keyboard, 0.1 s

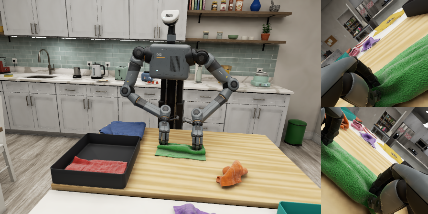R 51 576 1162, -2 98 -22, -8 -22 -97, 5, tips 18 40 122, 25 61 124, 6 62 125, -14 58 122. L 230 575 1111, -1 97 -23, 8 23 97, 4, tips 17 -39 122, 25 -59 124, 6 -61 124, -13 -56 121. Base. Camera 1388, 1 28 96, 100 -3 0

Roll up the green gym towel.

R> x5 L> x4 middle 0 1 0
